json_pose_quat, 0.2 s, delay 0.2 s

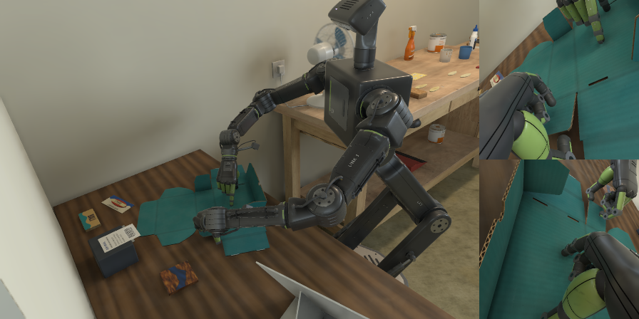R 480 -45 13, 1 1 -100, 28 96 1, 68, tips 15 -11 123, 15 102 124, 6 44 74, -10 40 66, -21 39 60. L 573 158 14, 6 -21 -98, -29 93 -22, 27, tips 16 -18 106, 16 -76 107, 6 -43 75, -10 -40 66, -22 -39 59. Base. Camera 520 1039 778, -6 -87 -49, -99 12 -10
{"right": {"position": [0.480, -0.045, 0.013], "rotation": [0.004, 0.139, 0.990, 0.004], "gripper": 0.068, "thumb": [0.015, -0.011, 0.123], "index": [0.015, 0.102, 0.124], "middle": [0.006, 0.044, 0.074], "ring": [-0.010, 0.040, 0.066], "little": [-0.021, 0.039, 0.060]}, "left": {"position": [0.573, 0.158, 0.014], "rotation": [0.013, -0.151, 0.982, -0.109], "gripper": 0.027, "thumb": [0.016, -0.018, 0.106], "index": [0.016, -0.076, 0.107], "middle": [0.006, -0.043, 0.075], "ring": [-0.010, -0.040, 0.066], "little": [-0.022, -0.039, 0.059]}, "base": [0.000, 0.000, 0.000]}

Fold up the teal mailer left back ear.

{"right": {"position": [0.477, -0.049, -0.008], "rotation": [-0.003, 0.141, 0.990, -0.015], "gripper": 0.053, "thumb": [0.016, 0.008, 0.127], "index": [0.015, 0.089, 0.127], "middle": [0.006, 0.044, 0.075], "ring": [-0.010, 0.040, 0.067]}, "left": {"position": [0.577, 0.135, 0.019], "rotation": [0.013, -0.151, 0.983, -0.103], "ring": [-0.010, -0.040, 0.067], "little": [-0.021, -0.039, 0.059]}}
